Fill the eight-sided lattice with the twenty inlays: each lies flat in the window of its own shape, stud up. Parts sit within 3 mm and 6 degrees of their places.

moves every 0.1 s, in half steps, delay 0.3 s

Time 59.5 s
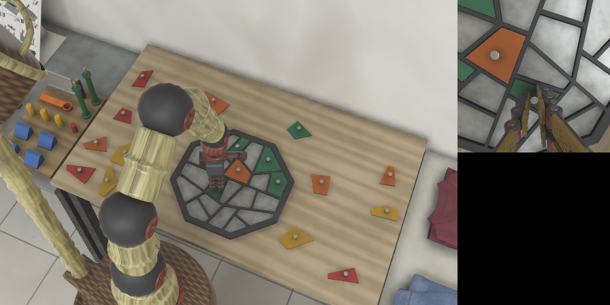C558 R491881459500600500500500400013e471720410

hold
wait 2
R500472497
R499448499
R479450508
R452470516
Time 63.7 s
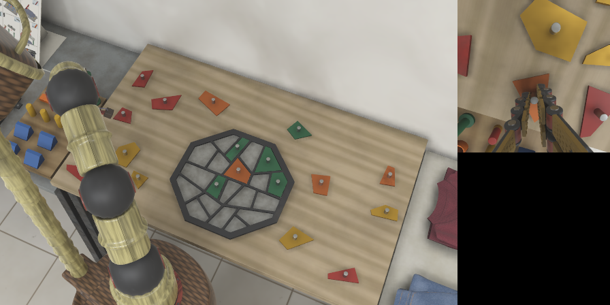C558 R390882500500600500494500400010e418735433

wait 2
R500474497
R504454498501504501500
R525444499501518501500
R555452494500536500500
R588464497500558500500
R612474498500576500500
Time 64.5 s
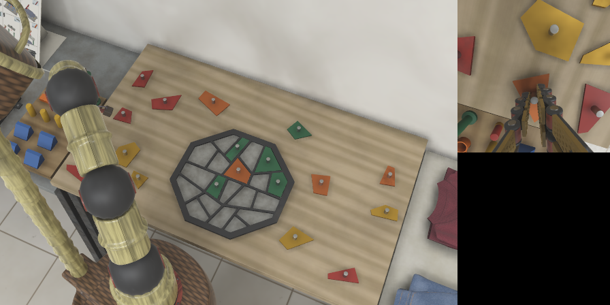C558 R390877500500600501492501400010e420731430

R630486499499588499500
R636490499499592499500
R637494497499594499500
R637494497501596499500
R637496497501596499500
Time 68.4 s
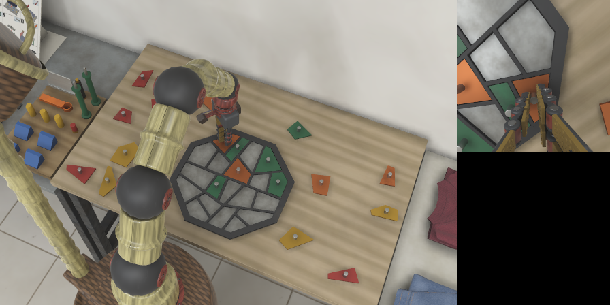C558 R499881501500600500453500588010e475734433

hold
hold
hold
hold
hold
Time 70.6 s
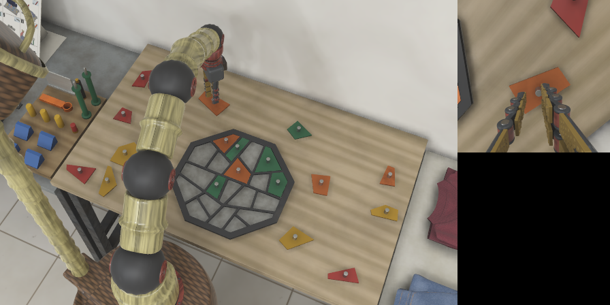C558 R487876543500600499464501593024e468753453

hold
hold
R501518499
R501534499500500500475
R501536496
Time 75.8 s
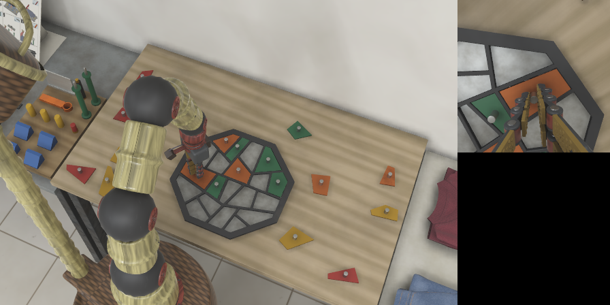C558 R476881469500600500449500586012e463722417

hold
hold
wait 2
R500468497
R497446500
R485446513
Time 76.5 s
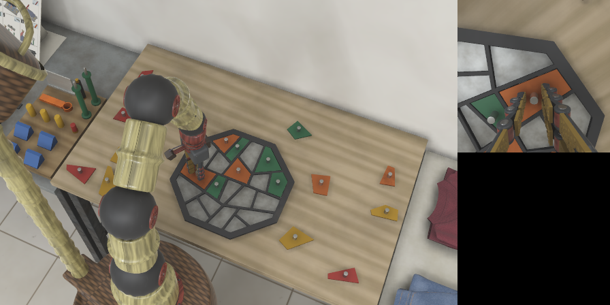C558 R476882469500600500449500586025e463722417

R466470528500502500500
R441486554500504500500
R422492572500504500500
R409494582501504501500
R405492584501506501500
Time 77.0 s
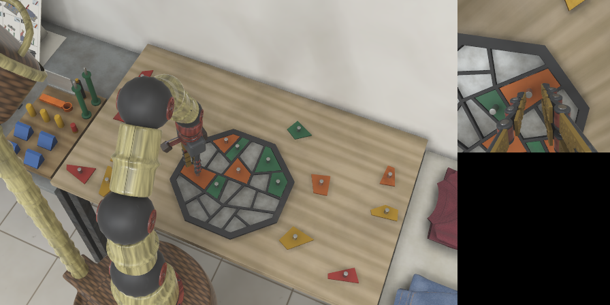C558 R471873474500600500450500587025e458718415

R405492584501506501500
R405494584501506501500
R405496586
R405498586501504501500
R405498586503506503500
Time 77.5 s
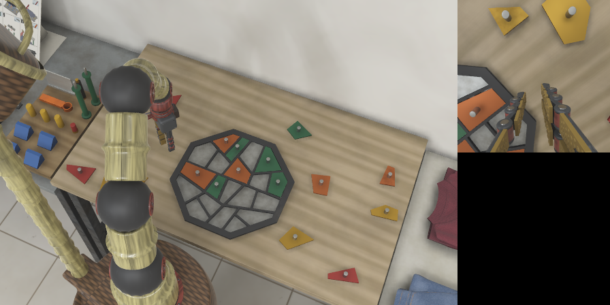C558 R447872495501600500454501589025e447724427

R405500584503506503500
R409502579503504503500
R417508573501504501500
R437510559501504501500
R457510540
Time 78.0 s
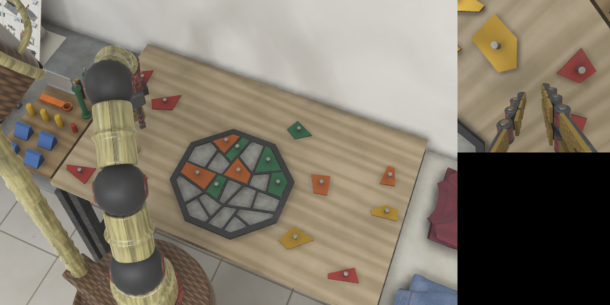C558 R422873518501600500458501591025e434736440

R478504518
hold
hold
R503496497
R501502499
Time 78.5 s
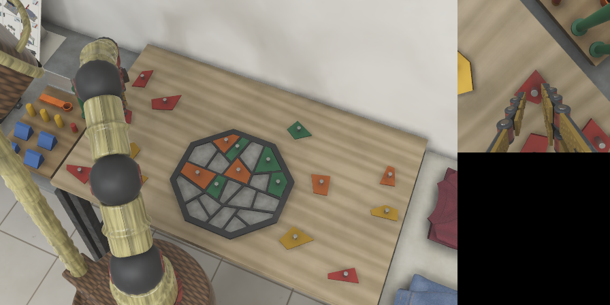C558 R409876530501600500460501591025e429743446

R501520499
R500536497500500500475
R500532497
R501516499
hold
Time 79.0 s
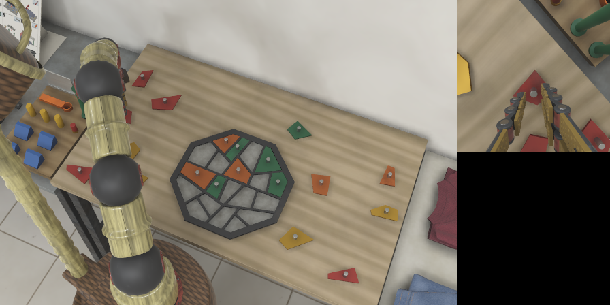C558 R410879529500600500460500591025e429746447

hold
R500494497
hold
hold
hold
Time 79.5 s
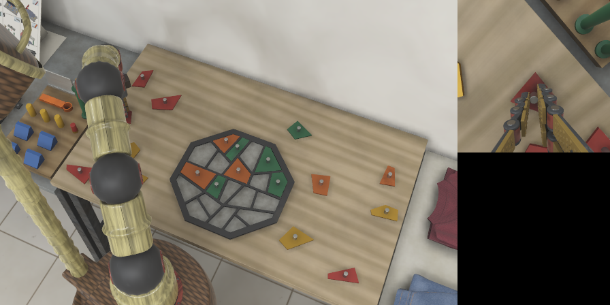C558 R410883530500600500460500591011e429747448

hold
hold
R498494496
R498492496
hold
hold
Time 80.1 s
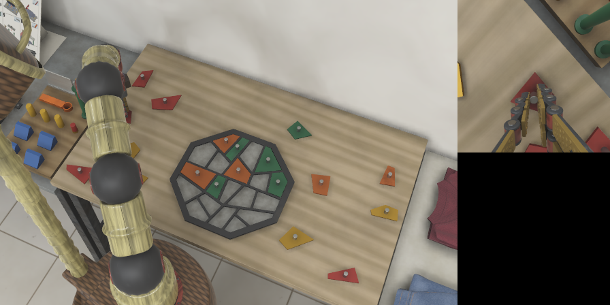C558 R410883530500600500460500591011e429747448

hold
R501476499
R504454496
R522442485501492501500
R546448469500482500500
R574462454500472500500
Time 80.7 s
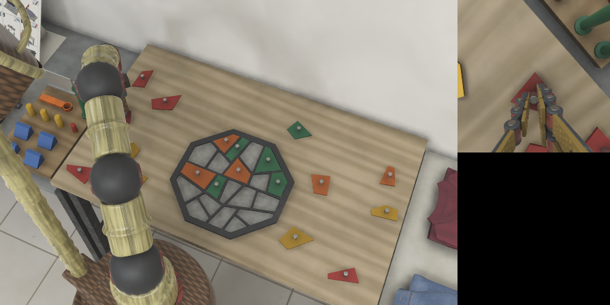C558 R409880530500600500460500591011e429744446

R594474443499462499500
R608486434499456499500
R614488431499454499500
R617492428499454499500
R617494431499452499500
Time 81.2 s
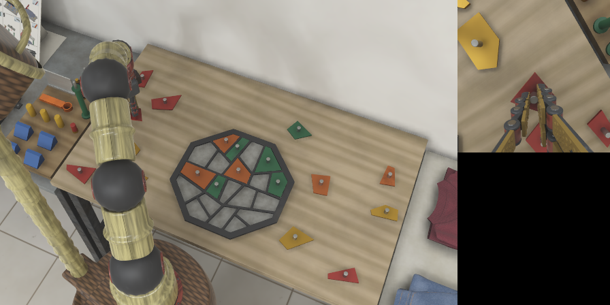C558 R426870520500600501440499580011e440732437

R617496431499452499500
R617498431499452499500
R617498428498452496500
R617496428498452496500
R617496431499454499500
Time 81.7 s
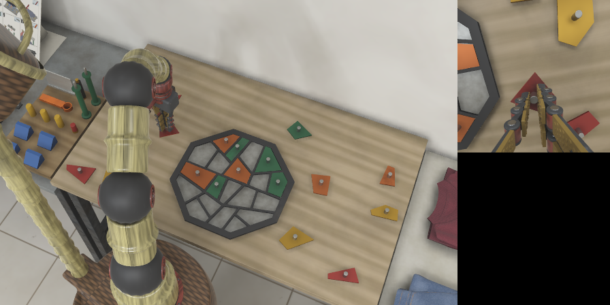C558 R456870503499600501412499548011e454724427

R617496431499454499500
R617498431500452497500
R618498430500452497500
R618498430499452499500
R617500431497454497500
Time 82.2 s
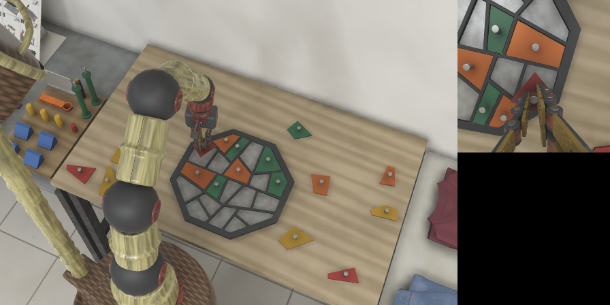C558 R486870485499600501400499508011e468720417

R610504436498456496500
R600508440500460497500
R581510452499468499500
R558510467499476499500
R531506485
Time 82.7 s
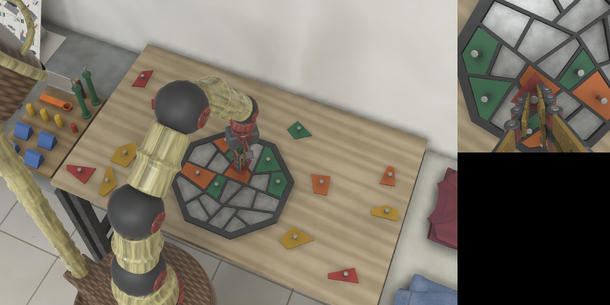C558 R516871469499600501406500467011e482720410

R510500493500496497500
R500496497
hold
R500496500
hold
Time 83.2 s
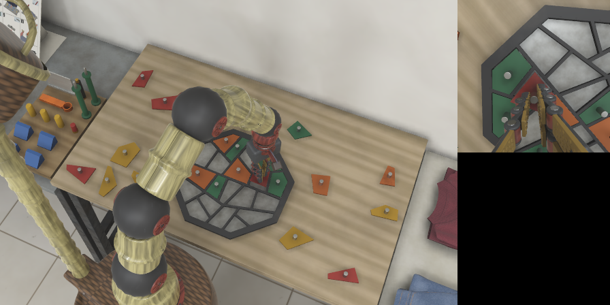C558 R526873463500600500411500454011e486722409

R500498500
R500500500
R500498500
hold
hold
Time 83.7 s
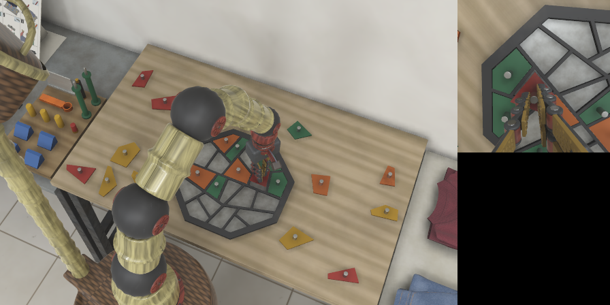C558 R526873463500600500411500454011e486722410

hold
R500516497
R500532497500498500500
R500534497
R501520499
R500514497
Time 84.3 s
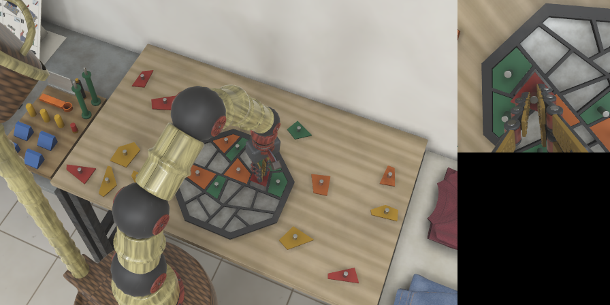C558 R526876463500600500411500454011e487724412

R498510496
hold
hold
hold
hold
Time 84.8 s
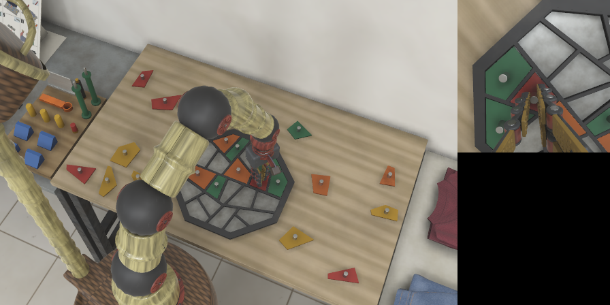C558 R526882463500600500412500453011e489727413

hold
hold
hold
R498498496500500500514
hold
hold
R500498497
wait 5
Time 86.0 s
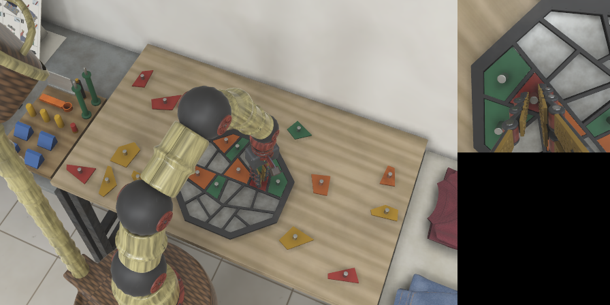C558 R526882463500600500412500453022e489727413

hold
R500470497
R506446497
R524446498500504500500
R548472496500510500500
R584486502501514501500
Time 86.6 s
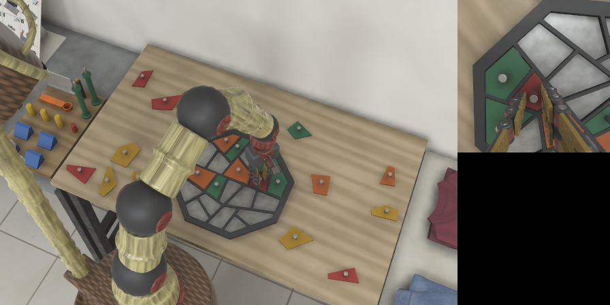C558 R526877464500600500412500453025e487724411

R609492504500518500500
R625494502500520500500
R630494502500522500500
R632494500501522499500
R632494500500522497500
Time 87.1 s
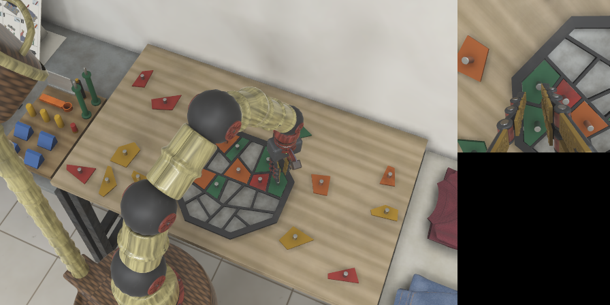C558 R548873464500600500406500465025e498727411

R630496502500522497500
R630496504500522497500
R630498504500522497500
R630496504500522497500
R629498503501520499500
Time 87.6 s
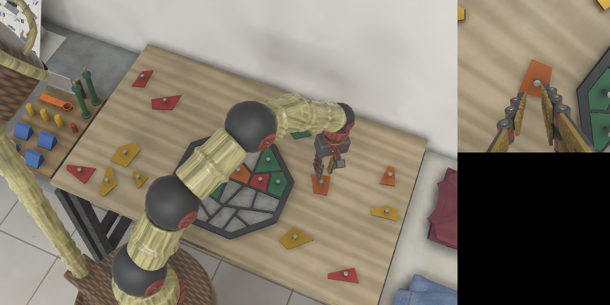C558 R582872465499600500401499484025e516740412

R629500503501520499500
R620506503500520497500
R608508505500520497500
R584510504501516496500
R558510502501510496500
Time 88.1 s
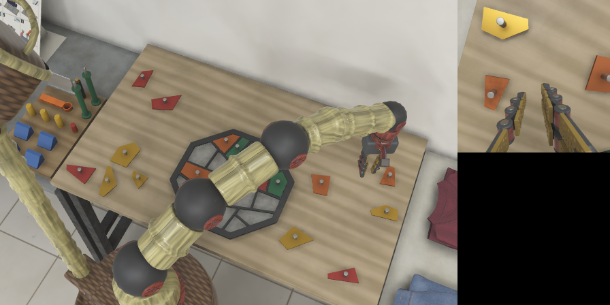C558 R616873467498600500400498503025e535763414

R530504500
R508498500500502497500
hold
hold
R494496500
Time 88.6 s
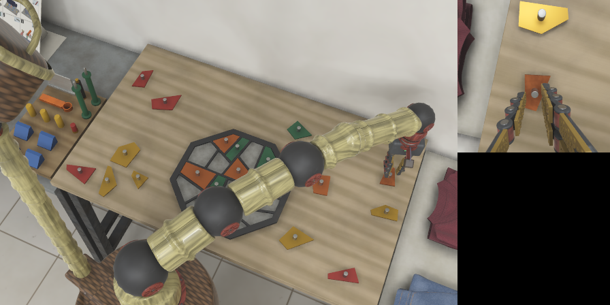C558 R631876467499600500401499511025e542780414

hold
R496506499
R494526500
R493536499500500500475
R493528499
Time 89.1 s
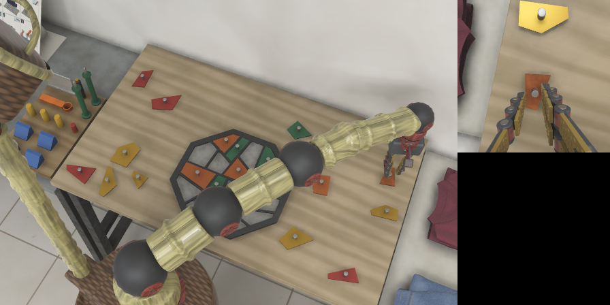C558 R631876467500600500401500511025e542780415

R496510499
hold
hold
hold
hold
